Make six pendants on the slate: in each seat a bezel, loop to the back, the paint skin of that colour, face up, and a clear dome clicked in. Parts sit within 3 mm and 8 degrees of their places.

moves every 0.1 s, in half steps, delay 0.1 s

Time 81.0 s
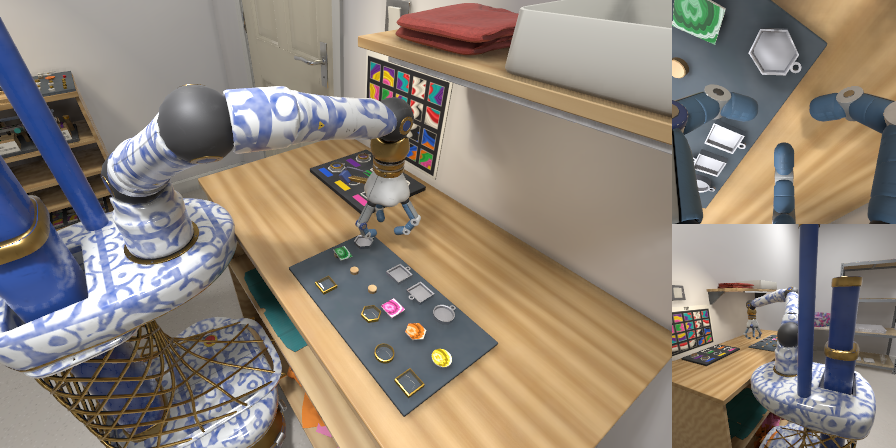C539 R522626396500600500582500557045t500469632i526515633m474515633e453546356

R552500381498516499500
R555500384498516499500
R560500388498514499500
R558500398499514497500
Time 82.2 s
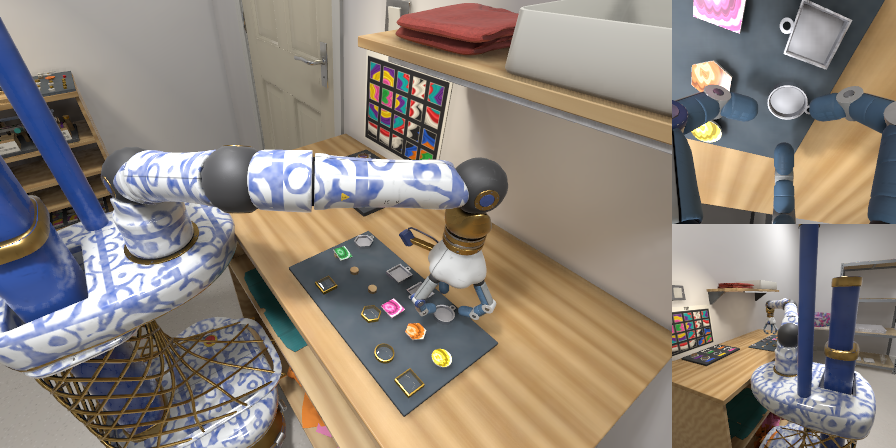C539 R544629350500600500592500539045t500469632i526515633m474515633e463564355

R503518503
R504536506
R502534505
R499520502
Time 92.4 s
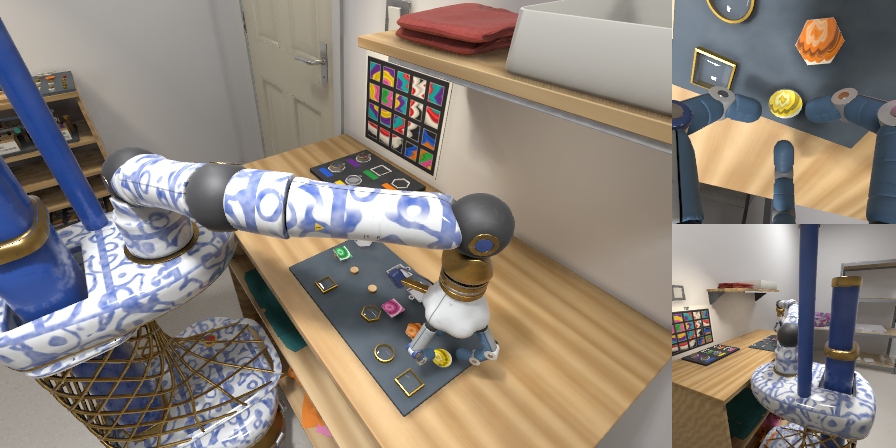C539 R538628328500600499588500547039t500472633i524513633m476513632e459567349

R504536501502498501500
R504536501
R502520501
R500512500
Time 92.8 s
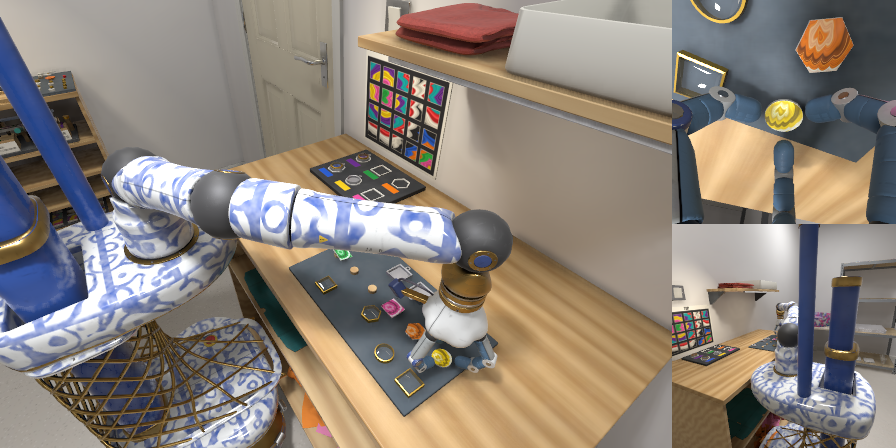C539 R538635328500600500588500548039t500472633i523513633m476513632e460570349

R500508500
hold
hold
hold
Rt500506500i495497500m505497500
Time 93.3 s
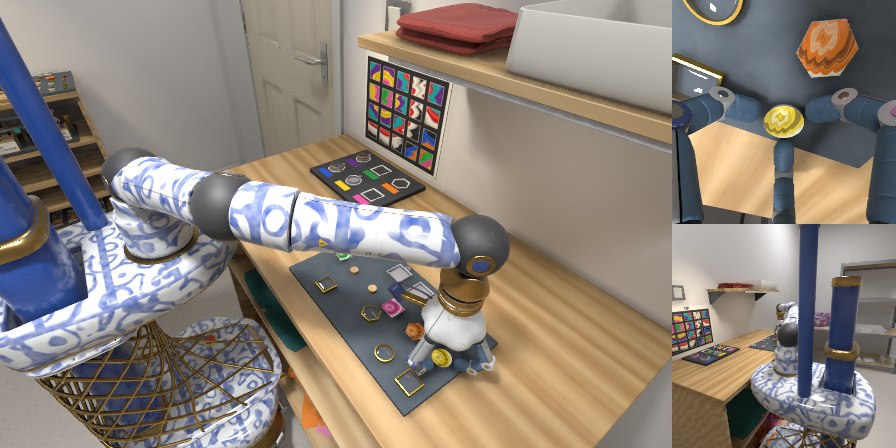C539 R538636328500600500588500548039t500472633i524513633m476513632e460571348

Rm509495500
Rm506497500
Rt500503500i495497500m504498500
Rt500499499i498499499m501499499
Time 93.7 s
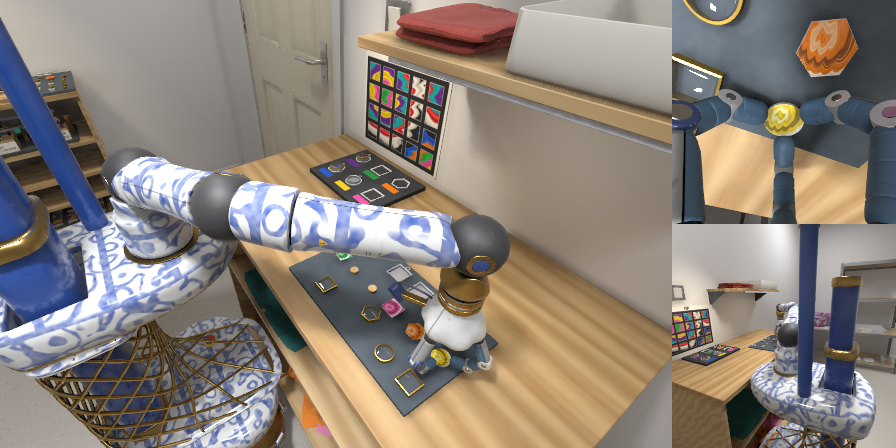C539 R538636328500600500588500548028t500477633i520511633m482510633e460571348

Rt500501498i495497497m504497497
Ri495497496m505497497
Rt500503499m505497498
Rt500504499i495497498m506497498
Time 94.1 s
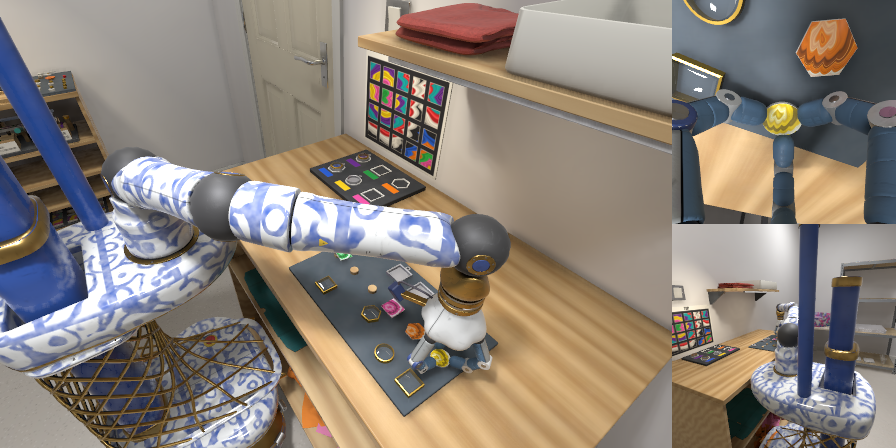C539 R538636328500600500588500548026t500477632i518510632m483509632e460571348

Rt500505498i494497497m506497497
Ri493496496m507496496
R500492500t500506497
R499474502i492495495m508495495
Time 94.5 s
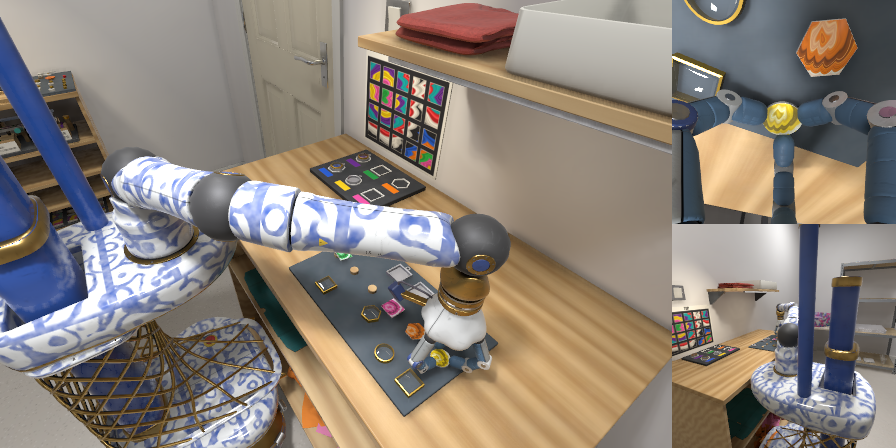C539 R538635328500600500588500548026t500477632i518510633m483510632e460571348

R497458518i493496496m507496496
R488456547t500504498i495496497m506496497
R481466576
R476480602t500505497i494496496
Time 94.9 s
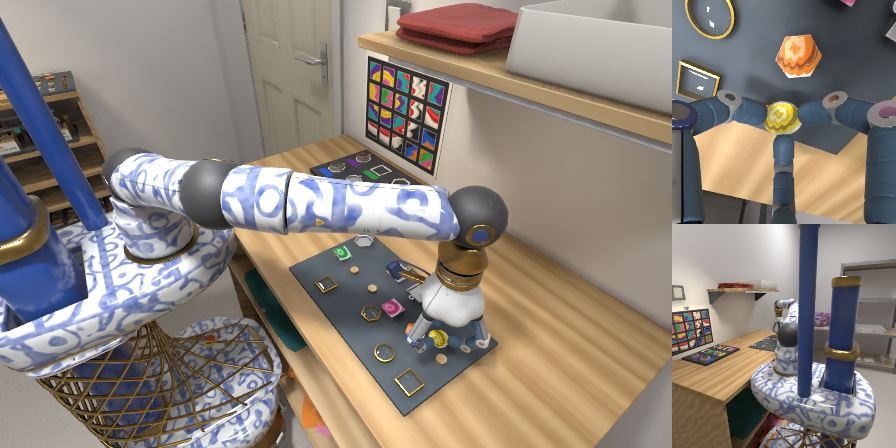C539 R536627337500600500588500548026t500477633i518510633m483509633e456563347

R473492620i493496496m507495496
R470498628t500506497i493495496m507495495
R470500628i492495495m508494494
R470500628
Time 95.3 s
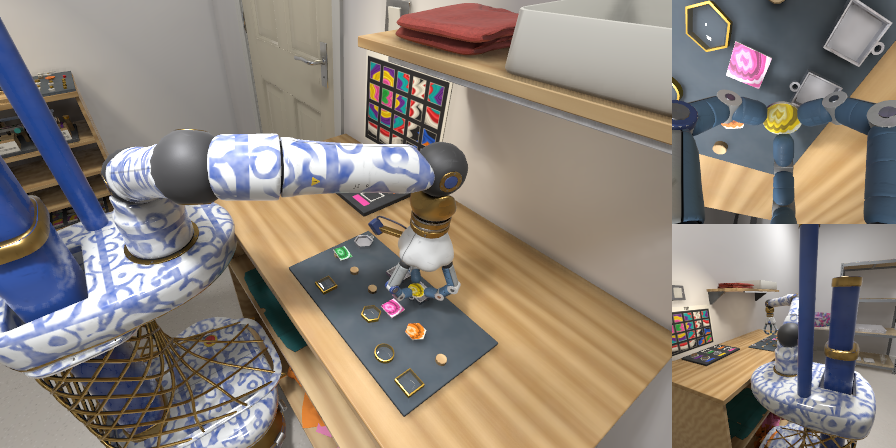C539 R531626363500600499588500548026t500477633i518510633m483509633e452553349

R470500628
R470500630t500507496
R470500628
R470500628
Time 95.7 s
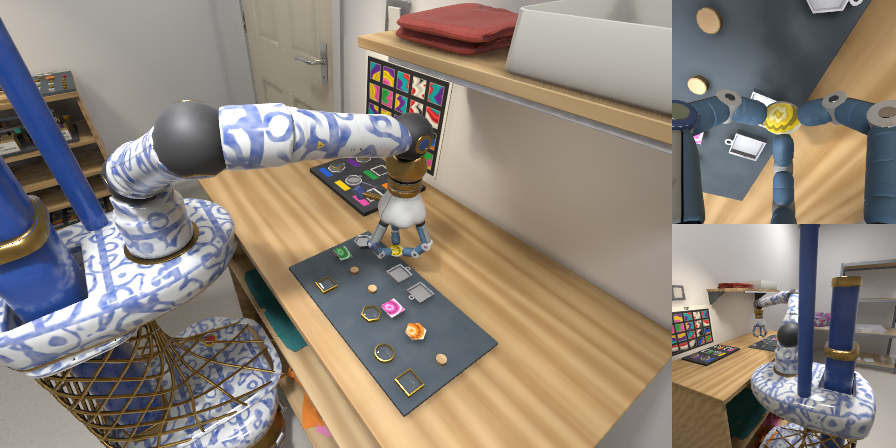C539 R526626386500600499588500548026t500477633i518510633m483509633e453549353

R471498626
R471500626t500506497i494495496m507495495
R471500626
R471500626t500505497i496496497m505496496
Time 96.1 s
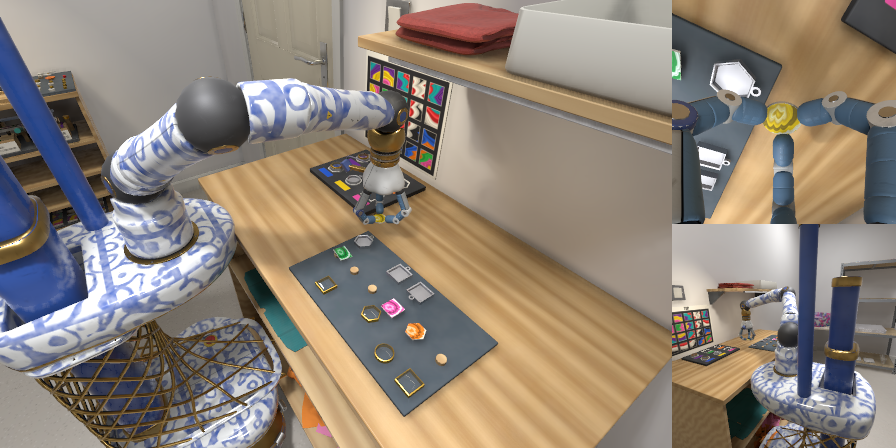C539 R520626413500600500588500548026t500477633i518510633m483509633e457545363

R471500626
R471500626
R472500624i495495497m506495496
R473500622i496496497m505495496
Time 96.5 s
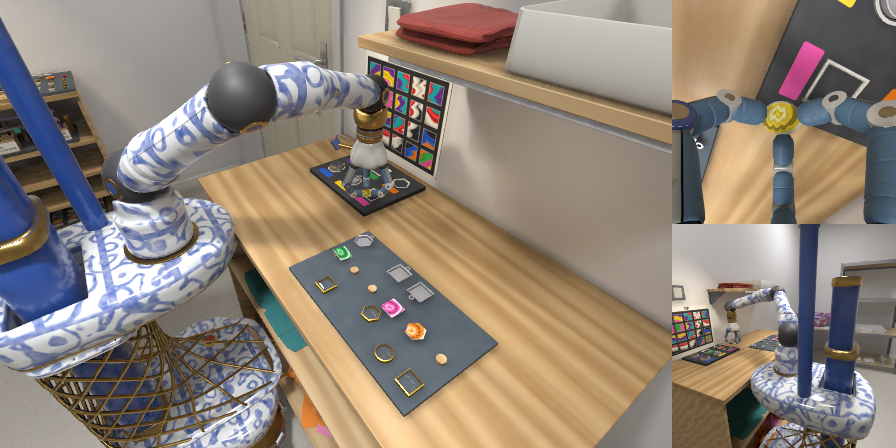C539 R514626440500600499588501548026t500477633i518510633m483509632e464544377

R474498612
R476498596i495496497
R483504573t500506497i494496497m506495496
R489510545t500505497i495497498m505496497
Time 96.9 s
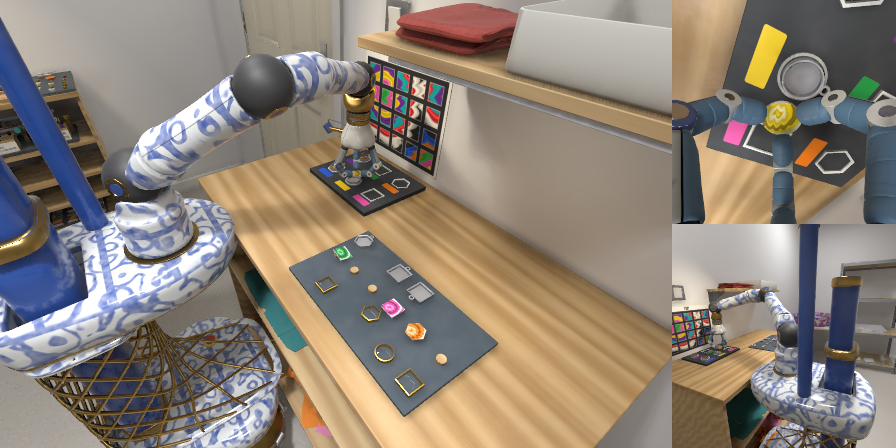C539 R509627464500600499588501548026t500476633i518509633m483509633e469546396

R495508524
hold
Rm505495496
hold
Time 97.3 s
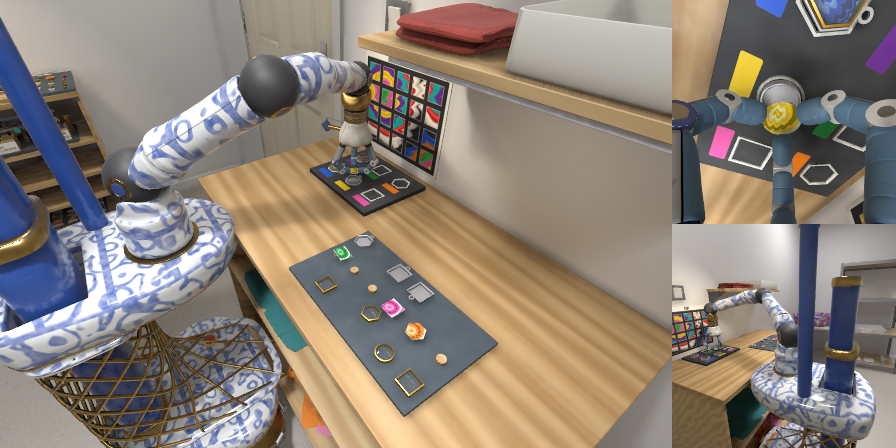C539 R509628467500600500588500548026t500477633i518509633m483509633e470547398

hold
R498514499
R498526499
R498526499
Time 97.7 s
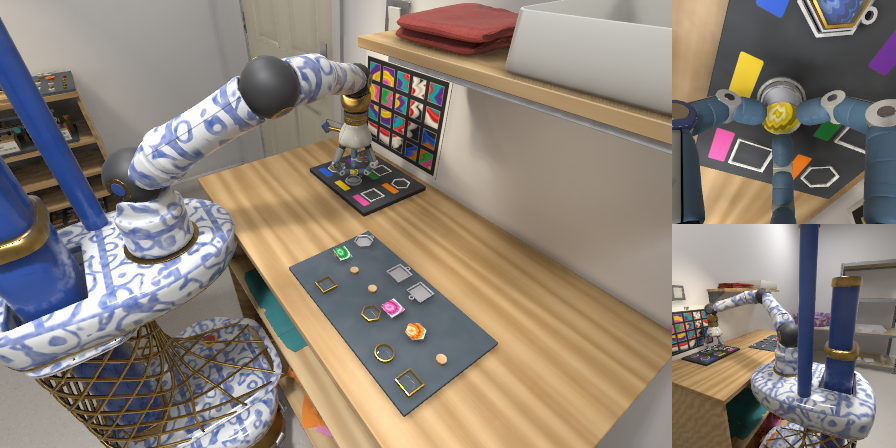C539 R508630467500600500588500548026t500476633i518509633m483509633e470548398

R498518499
R500512500
R500508500
hold
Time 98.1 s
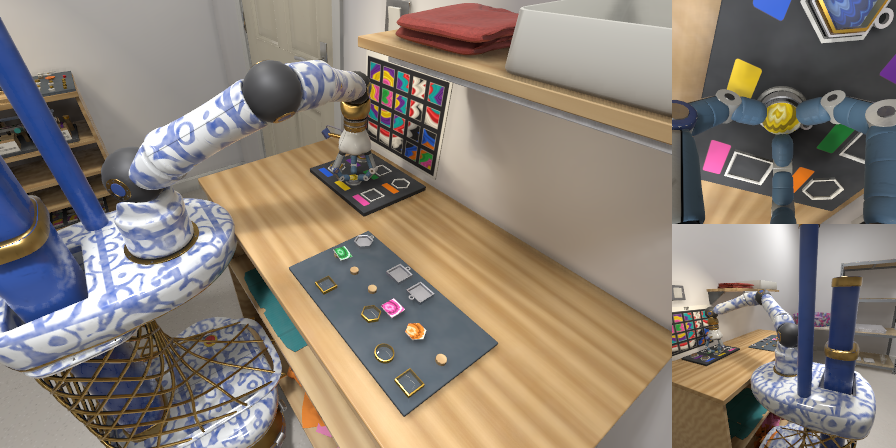C539 R508634467500600500588500548026t500476633i518509633m483509633e471549398

hold
hold
Rt500503498i498499498m503498498
Rt500499500i499500500m501500500
Ri501501500m499500500
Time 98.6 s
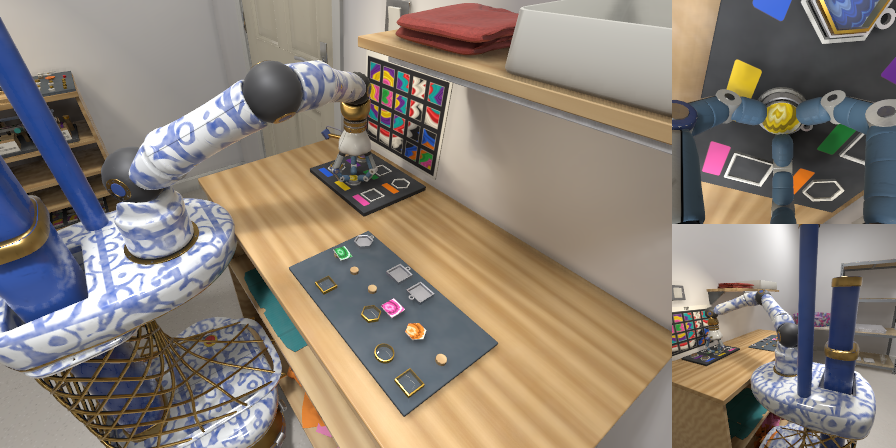C539 R508634466500600500588500548026t500476633i518509633m483509633e471549398

Rt500498500i502501500m498501500
Rt500497500i504502500m496502500
Rt500493500i508505500m492505500
Rt500496500i506505500m493505500
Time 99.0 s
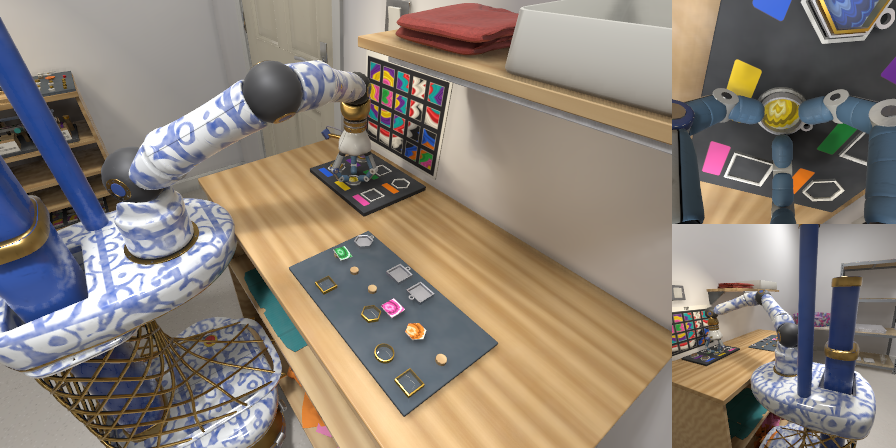C539 R508634466500600500588500548034t500473633i522511633m479511633e471549398

hold
hold
hold
R501482498i499499500m501500500
